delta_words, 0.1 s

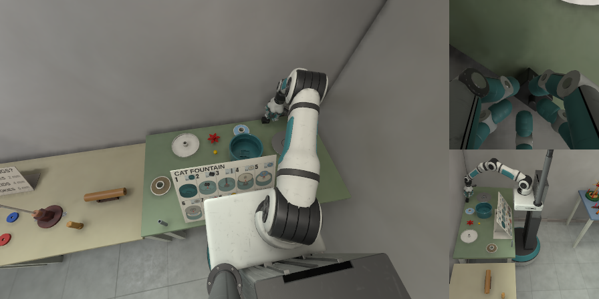R 300 877 754, -3 99 12, -99 -4 10, 26, tips 0 -21 146, 20 -6 146, 12 17 147, -12 17 147, -20 -6 147. Base. Head -10 60. Camera 957, 0 87 50, 100 0 0

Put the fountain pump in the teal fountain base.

R left 22 down 2 away 3 tipaway 7 cw 1 tipleft 1 open 1t500500500i500500500m500500500r499500500l500500500 B500500500
